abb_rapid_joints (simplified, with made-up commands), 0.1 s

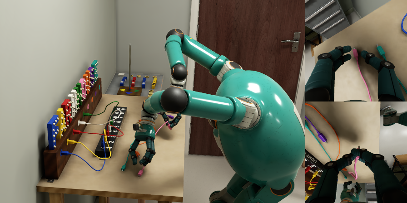R joints 139 52 -91 129 98 -60 -61, 359 23 929, 13 25 -96, -97 21 -7, 0, tips 0 -7 144, 12 -3 142, -12 12 148. L joints 132 67 -112 121 -98 104 43, 461 322 900, 11 70 -71, 85 -44 -30, 22, tips 0 20 145, 12 -19 146, -12 -19 147. Torso joints 385. Base. Camera 307 1719 1744, 7 -92 -39, -100 -9 3
T_ROB_R: MoveAbsJ [138.8,51.7,-91.2,129.4,97.6,-59.7,-61.1], v10, fine, tool0;
T_ROB_R: g_MoveTo 0.0;
T_ROB_R: Set_thumb [0.0,-7.4,144.1];
T_ROB_R: Set_index [11.5,-3.3,141.9];
T_ROB_R: Set_middle [-11.5,12.4,148.2];
T_ROB_L: MoveAbsJ [132.4,66.7,-112.0,120.9,-98.2,103.6,43.1], v10, fine, tool0;
T_ROB_L: g_MoveTo 22.2;
T_ROB_L: Set_thumb [0.0,20.0,145.2];
T_ROB_L: Set_index [11.5,-19.4,146.5];
T_ROB_L: Set_middle [-11.5,-19.3,146.5];
Set_torso [385.2];
Set_base [0.0,0.0,0.0];

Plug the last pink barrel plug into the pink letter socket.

T_ROB_R: MoveAbsJ [138.8,51.7,-91.2,129.4,97.7,-59.8,-61.2], v10, fine, tool0;
T_ROB_R: Set_thumb [0.0,17.4,129.2];
T_ROB_R: Set_index [11.5,-15.3,133.9];
T_ROB_R: Set_middle [-11.5,-21.6,128.2];
T_ROB_L: MoveAbsJ [132.4,66.7,-112.0,120.9,-98.2,103.5,43.2], v10, fine, tool0;
T_ROB_L: g_MoveTo 22.6;
T_ROB_L: Set_thumb [0.0,19.4,145.3];
T_ROB_L: Set_index [11.5,-19.7,146.3];
T_ROB_L: Set_middle [-11.5,-19.5,146.6];
